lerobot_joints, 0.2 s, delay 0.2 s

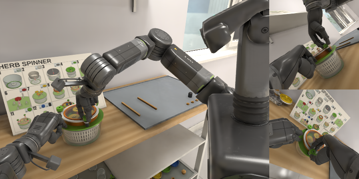R joints 133 15 -104 98 87 -98 114, 513 -52 131, 1 0 -100, 80 -60 1, 17, tips 13 29 124, 24 60 125, 4 60 125, -10 43 56, -22 42 51. L joints 102 38 -102 84 13 34 75, 578 -9 96, 15 -76 -64, -11 63 -77, 0, tips 21 -44 80, 17 -51 125, 6 -44 74, -10 -40 66, -22 -39 60. Torso joints 177. Base. Camera 182 385 467, 30 -86 -40, -94 -34 2
{"right_j1.pos": 132.6, "right_j2.pos": 15.3, "right_j3.pos": -103.7, "right_j4.pos": 98.2, "right_j5.pos": 86.5, "right_j6.pos": -97.7, "right_j7.pos": 113.8, "right_grip.pos": 18, "right_thumb_x.pos": 13.1, "right_thumb_y.pos": 28.5, "right_thumb_z.pos": 123.8, "right_index_x.pos": 24.5, "right_index_y.pos": 60.3, "right_index_z.pos": 125.2, "right_middle_x.pos": 3.9, "right_middle_y.pos": 60.5, "right_middle_z.pos": 125.4, "right_ring_x.pos": -10.0, "right_ring_y.pos": 43.2, "right_ring_z.pos": 55.7, "right_little_x.pos": -21.8, "right_little_y.pos": 41.8, "right_little_z.pos": 50.6, "left_j1.pos": 102.1, "left_j2.pos": 37.7, "left_j3.pos": -101.7, "left_j4.pos": 84.4, "left_j5.pos": 13.4, "left_j6.pos": 33.5, "left_j7.pos": 75.2, "left_grip.pos": 0, "left_thumb_x.pos": 20.8, "left_thumb_y.pos": -44.0, "left_thumb_z.pos": 80.3, "left_index_x.pos": 16.7, "left_index_y.pos": -51.0, "left_index_z.pos": 125.3, "left_middle_x.pos": 6.3, "left_middle_y.pos": -43.7, "left_middle_z.pos": 74.3, "left_ring_x.pos": -10.1, "left_ring_y.pos": -39.9, "left_ring_z.pos": 66.4, "left_little_x.pos": -22.4, "left_little_y.pos": -39.0, "left_little_z.pos": 59.6, "t1.pos": 176.6, "forward.pos": 0.0, "left.pos": 0.0, "turn_left.pos": 0.0}

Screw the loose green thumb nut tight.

{"right_j1.pos": 132.5, "right_j2.pos": 16.6, "right_j3.pos": -103.2, "right_j4.pos": 99.6, "right_j5.pos": 85.3, "right_j6.pos": -96.1, "right_j7.pos": 110.6, "right_grip.pos": 33, "right_thumb_x.pos": 14.4, "right_thumb_y.pos": 20.7, "right_thumb_z.pos": 123.9, "right_index_x.pos": 24.2, "right_index_y.pos": 71.0, "right_index_z.pos": 125.2, "right_middle_x.pos": 4.0, "right_middle_y.pos": 71.6, "right_middle_z.pos": 125.4, "right_ring_x.pos": -10.0, "right_ring_y.pos": 41.2, "right_ring_z.pos": 59.7, "right_little_x.pos": -21.8, "right_little_y.pos": 40.8, "right_little_z.pos": 53.6, "left_j1.pos": 101.9, "left_j2.pos": 37.6, "left_j3.pos": -102.0, "left_j4.pos": 84.3, "left_j5.pos": 13.2, "left_j6.pos": 33.5, "left_j7.pos": 75.1, "left_grip.pos": 0, "left_thumb_x.pos": 20.7, "left_thumb_y.pos": -44.1, "left_thumb_z.pos": 80.3, "left_index_x.pos": 17.1, "left_index_y.pos": -47.4, "left_index_z.pos": 123.5, "left_middle_x.pos": 6.2, "left_middle_y.pos": -43.5, "left_middle_z.pos": 74.4, "left_ring_x.pos": -9.9, "left_ring_y.pos": -40.6, "left_ring_z.pos": 66.8, "left_little_x.pos": -22.3, "left_little_y.pos": -39.0, "left_little_z.pos": 59.5, "t1.pos": 176.3, "forward.pos": 0.1, "left.pos": 0.1, "turn_left.pos": 0.0}
